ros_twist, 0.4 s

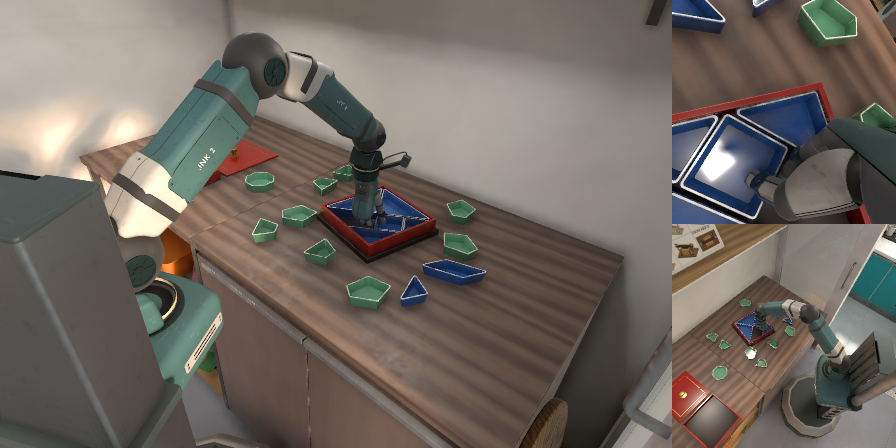R 582 -281 41, 56 -11 -82, -80 17 -58, 0, tips 43 44 119, 21 50 123, 5 40 64. Base. Camera -333 -409 640, 81 20 -56, 25 -97 1

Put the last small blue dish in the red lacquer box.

twist: {linear: {x: -0.003, y: 0.005, z: 0.044}, angular: {x: 0.00, y: 0.00, z: 0.02}}
gripper: {position: 0.000}
thumb: {thumb_x: -0.001, thumb_y: -0.004, thumb_z: 0.002}
index: {index_x: 0.000, index_y: 0.000, index_z: 0.000}
middle: {middle_x: 0.000, middle_y: 0.000, middle_z: 0.000}
cmd_vel: {linear: {x: 0.000, y: 0.000}, angular: {z: 0.000}}
